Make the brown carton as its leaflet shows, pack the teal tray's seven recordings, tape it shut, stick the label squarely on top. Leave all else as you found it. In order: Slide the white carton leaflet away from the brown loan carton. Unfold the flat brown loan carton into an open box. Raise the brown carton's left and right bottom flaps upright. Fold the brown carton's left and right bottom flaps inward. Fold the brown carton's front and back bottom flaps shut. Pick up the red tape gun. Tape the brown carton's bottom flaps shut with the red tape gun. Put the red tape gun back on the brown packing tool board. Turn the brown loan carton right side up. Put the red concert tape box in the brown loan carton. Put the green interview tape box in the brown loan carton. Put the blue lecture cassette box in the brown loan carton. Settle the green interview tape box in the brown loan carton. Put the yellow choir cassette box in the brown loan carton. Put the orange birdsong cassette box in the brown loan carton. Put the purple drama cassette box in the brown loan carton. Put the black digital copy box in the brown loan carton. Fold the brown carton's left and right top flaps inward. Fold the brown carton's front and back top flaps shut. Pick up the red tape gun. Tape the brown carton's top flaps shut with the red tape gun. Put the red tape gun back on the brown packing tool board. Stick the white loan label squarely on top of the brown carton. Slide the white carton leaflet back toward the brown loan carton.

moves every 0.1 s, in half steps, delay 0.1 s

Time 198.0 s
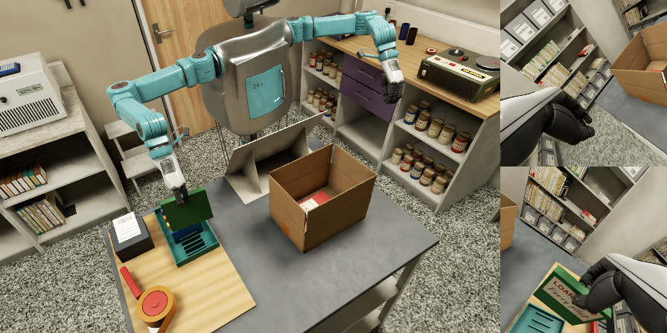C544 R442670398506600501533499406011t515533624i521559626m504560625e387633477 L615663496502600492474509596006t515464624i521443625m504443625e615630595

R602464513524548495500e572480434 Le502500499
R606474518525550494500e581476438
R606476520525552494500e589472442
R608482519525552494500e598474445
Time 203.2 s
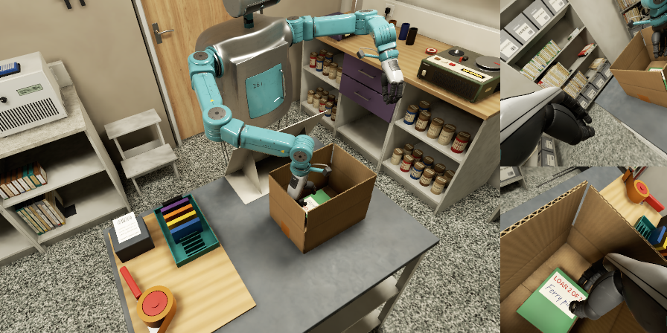C544 R537709426550582528429557459034t515522624i521571625m504571625e465646453 L615663496502600491474509596006t515464624i521443625m504443625e615629595

R504392505e501446496
R489400499500496500500t501501500i500499500m500499500e488452495
R462416484496488501500t501505499i500498500
R434440470492480502500t500502500m500498500
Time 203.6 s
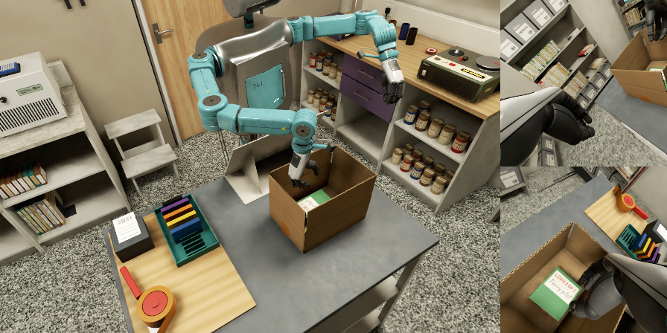C544 R537687427549582528430557458034t515522624i521571625m504571625e464635451 L616663496502600491474509596006t515464624i521443625m504443625e615629595

R416462458490474503500t500503500m500499500
R408480453489470503500t500508498i500495499m500497499
R406486451487470504500t500501500i500499500m500499500
R404490454487470504500t500505499i500496499m500498500
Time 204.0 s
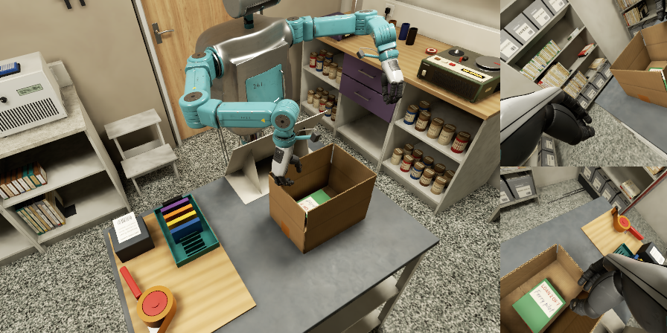C544 R521677419543585530437552443026t515527624i521568625m504569625e450631449 L615663496502600491474509596006t515464624i521443625m504443625e615629595

R401494457487468504500t500497501i501501501e414494507
R400504461485464505500t500501500i500499500
R402512465483460505500t500497501i500502501
R401524471481456506500i500501500
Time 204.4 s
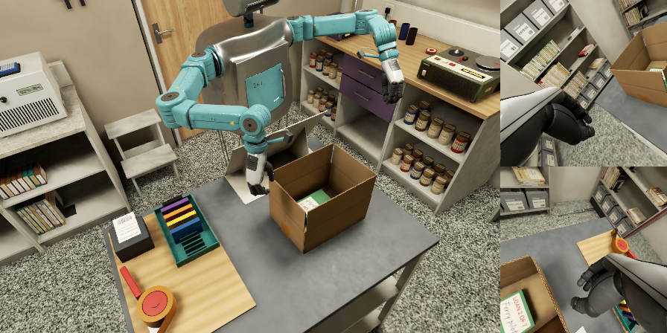C544 R500676410533589530452544424023t515529624i521566625m504567625e432630451 L615663496502600491474509596006t515464624i521443625m504443625e614629595

R403528475479454506500
R401532478479452506500
R401534478479452506500
R402534480481452506500
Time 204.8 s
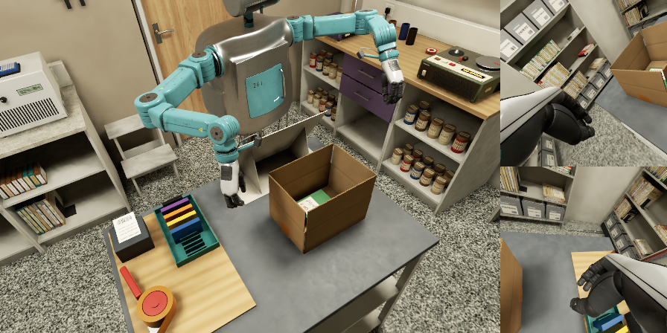C544 R479682405520595526478530407025t515527624i521567625m504567625e414633457 L615663496502600492474509596006t515464624i521443625m504443625e614629595

R402534480481452506500
R402534480479452506500
R402534480478452504500
R405540489480454504500
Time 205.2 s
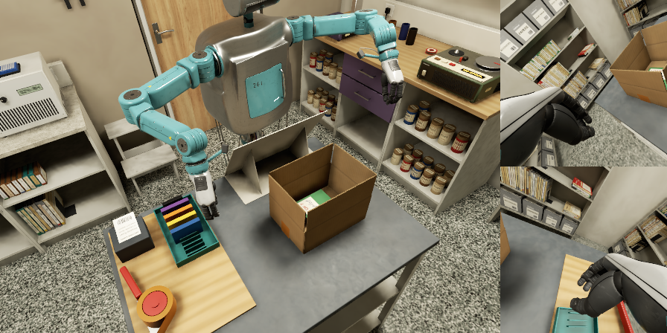C544 R458689400508598516510515402025t515527624i521567625m504567625e398635466 L615663496502600491474509596006t515464624i521443625m504443625e614629595

R407550505483458505500e449500553
R418560525485466505500e451500552
R432566546489476503500e455500553
R445570559492482502500e461496551
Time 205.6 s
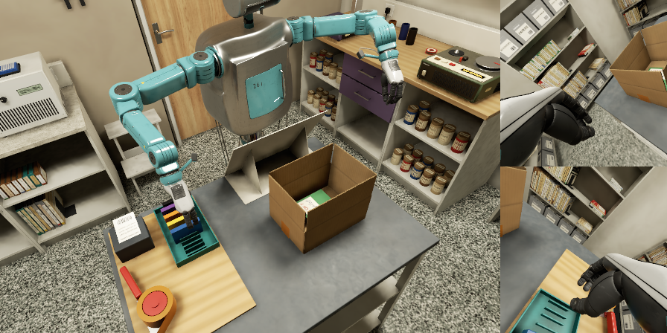C544 R439700400501600505539504408025t515527624i521567625m504567625e387635477 L615663496502600492474509596006t515464624i521443625m504443625e615630595

R448572564494486502500e466496548
R461556551496490499500
R481530527
hold
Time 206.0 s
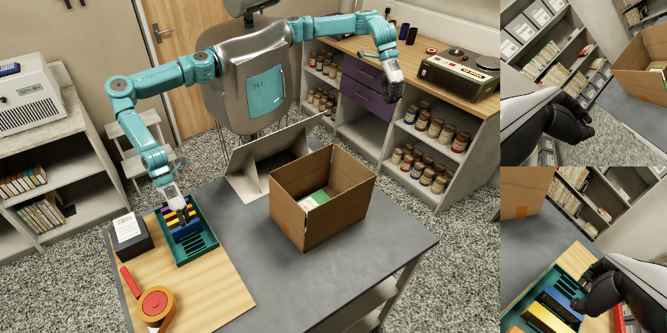C544 R429713412500600500548500412025t515527624i521567625m504567625e380634487 L615663496502600491474509596006t515464624i521443625m504443625e615629595

R502500499
hold
R500504500
R499534498501498502500
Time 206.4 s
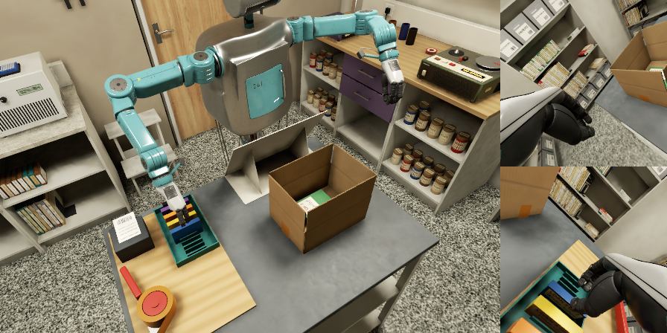C544 R428714413500600500549500413025t515527624i521567625m504567625e380634488 L616663496502600492474509596006t515464624i521443625m504443625e615629595

R501564498
R502568499
R500552500
R498530501
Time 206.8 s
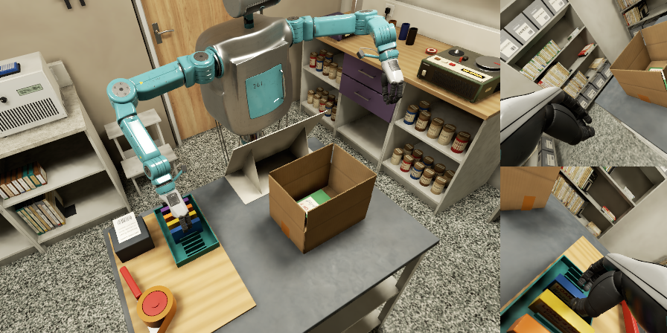C544 R428723413499600500550500413025t515527624i521567625m504567625e383635483 L615663496502600492474509596006t515464624i521443625m504443625e615629595

Rt500499500
hold
Rt500502500i500498500m500498500
Rt500504500i500496500m500496500
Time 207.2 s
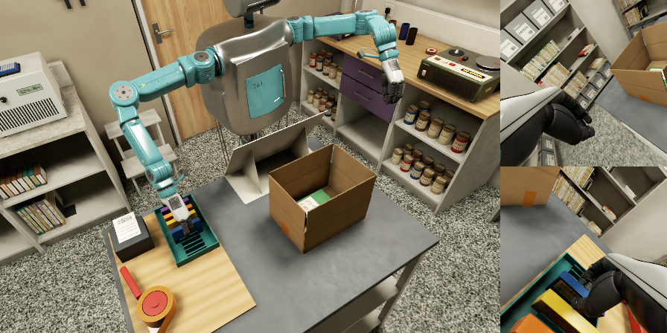C544 R428727412500600500550500413024t515529624i521567625m504567625e384636481 L616663496502600491474509596006t515464624i521443625m504443625e615629595

Ri500496500m500496500
Rt500503500i500495500m500496500
Rt500503500i500495500m500496500
Rt500498500i500497500m500501500
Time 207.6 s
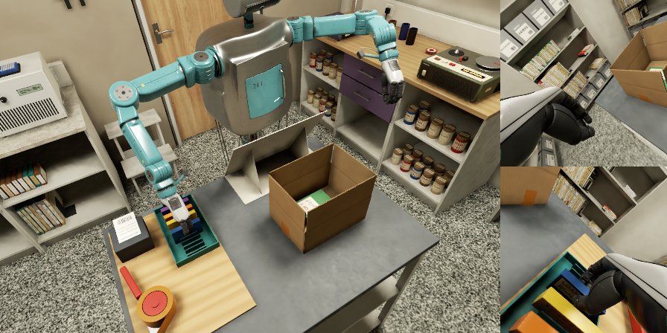C544 R428728413499600500550500413016t515533624i521563625m504563625e384636481 L615663496502600492474509596006t515464624i521443625m504443625e615629595

Rt501504499i500498499m500500499
Rt501511497i500495498m500498499
Rt502516495i499492497m500495499
Rt501514496i499491497
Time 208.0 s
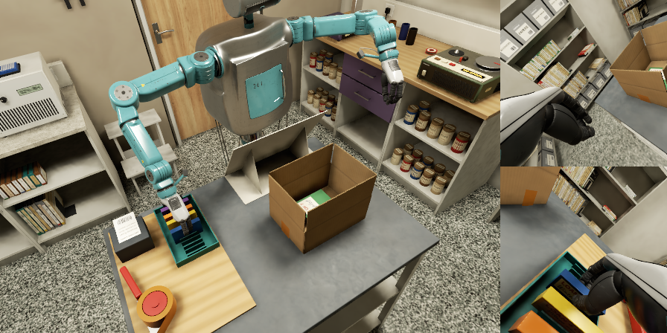C544 R428728413499600500549500413014t515533624i521562625m504563625e384636481 L615663496502600492474509596006t515464624i521443625m504443625e615629595

Ri499490496m501494498
Ri500490497
Rt501514495
hold
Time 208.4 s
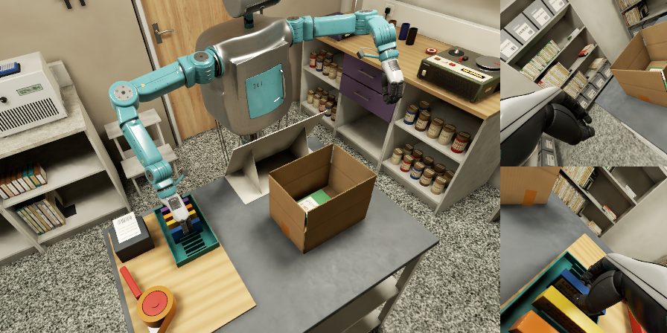C544 R428728413499600500550500413012t515534624i521561625m504561625e384636481 L615663496502600492474509596006t515464624i521443625m504443625e615629595

hold
R502456499
R505412494501504498500
R512392486503510495500
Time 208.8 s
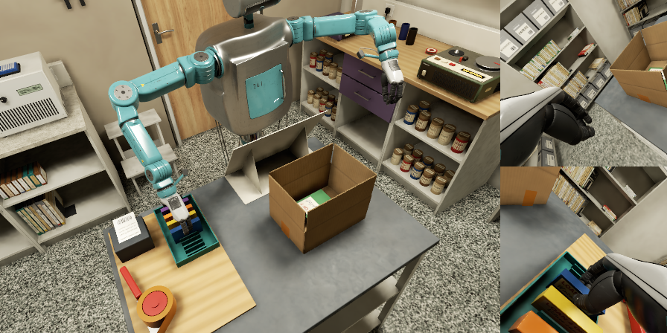C544 R428725412499600500549500413012t515534624i521561625m505562625e383635482 L615663496502600492474509596006t515464624i521443625m504443625e615629595

R522394477505518494500
R526398469505522494500
R527398465504524493500
R534402467506524492500
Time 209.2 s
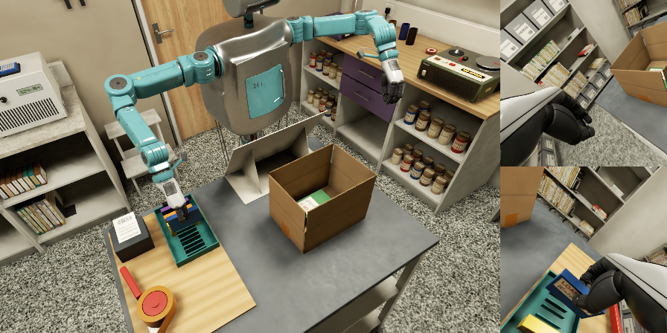C544 R432703408503600502539501408012t515534624i521561625m505562625e381633486 L615663496502600492474509596006t515464624i521443625m504443625e615629595

R544406472506522494500
R563418479507522496500
R578432489508520498500
R594452499508516498500
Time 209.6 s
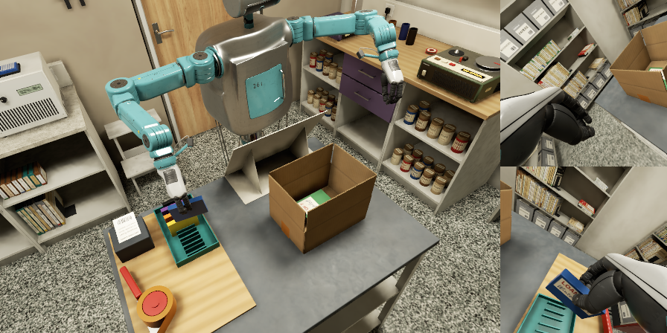C544 R441684402509599506524503403012t515534624i521561625m505562625e385633480 L615663496502600492474509596006t515464624i521443625m504443625e615629595

R602466507508512500500
R608476511508512500500
R608480513508512500500e568496442
R608480513508510500500e573490444
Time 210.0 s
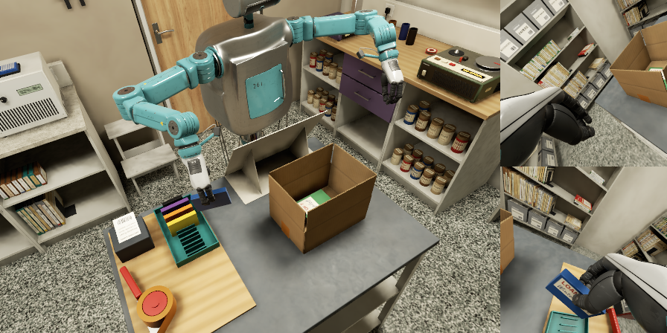C544 R459676403510599510515508401012t515534624i521561625m505562625e396634468 L615663496502600492474509596006t515464624i521443625m504443625e615629595

R607480514507510502500
R607480514507510502500
R608480513508512500500
R607482516510514499500
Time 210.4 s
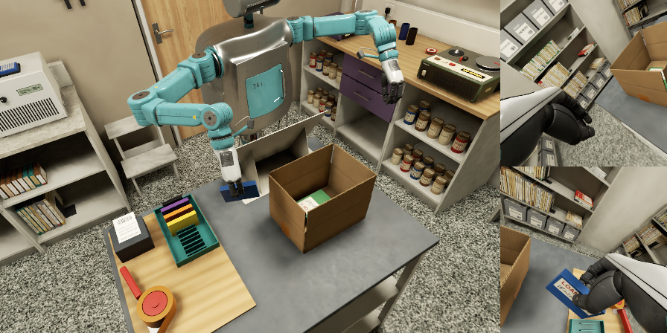C544 R484672406510598515506515401012t515534624i521561625m505562625e413632457 L615663496502600492474509596006t515464624i521443625m504443625e615629595

R604486521512518498500
R603492529513528496500e598486479
R599498537515536493500e596488486
R595504544519544492500e596494492
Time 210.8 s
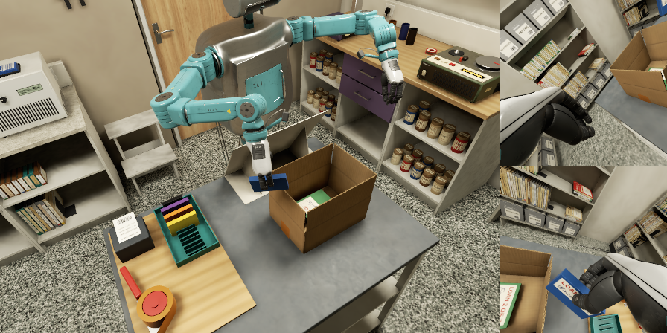C544 R506669410515596522492523403012t515534624i521561625m505562625e433630451 L615663496502600492474509596006t515464624i521443625m504443625e615629595

R590508550520550492500e589500498
R589510552520554492500e591504504
R587510553520554492500e590504508
R590510554522552491500e590504515
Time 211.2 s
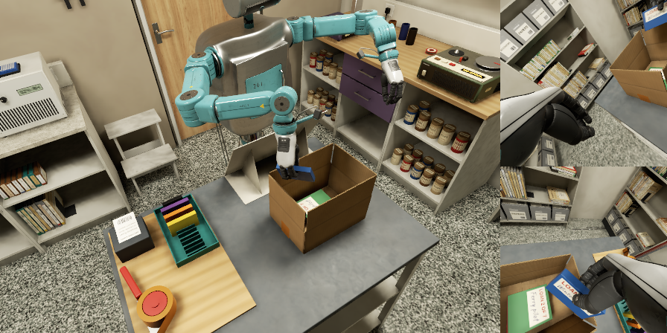C544 R526670420529592528462537415012t515534624i521561625m505562625e452630450 L615663496502600492474509596006t515464624i521443625m504443625e615629595

R587512553522552491500e583506519
R587520551520552492500
R579534547519548492500
R555562531516534497500
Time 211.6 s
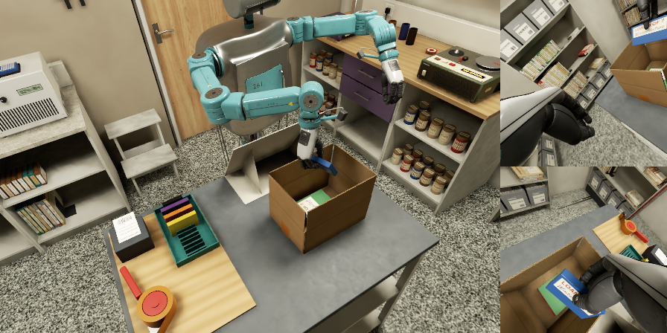C544 R545673431545585528437552442012t515534624i521561625m505562625e470631453 L615663496502600492474509596006t515464624i521443625m504443625e615630595

R529590512513518500500
R511606501509506502500
R504610499
R499610498502500499500e504546507
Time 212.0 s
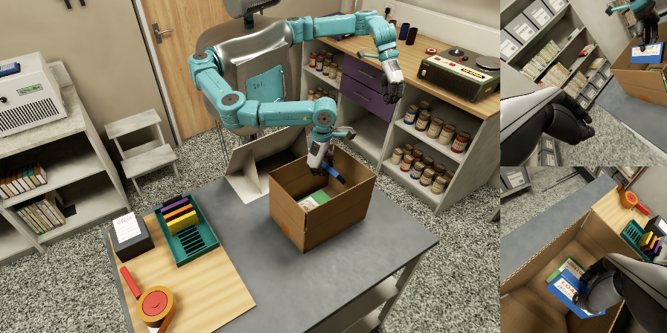C544 R553689435550582528429557458012t515534624i521561625m505562625e479640457 L615663496502600492474509596006t515464624i521443625m504443625e615630595

R500608500500500500500
R500600500t502514496i499491497
R498592501
R499570498
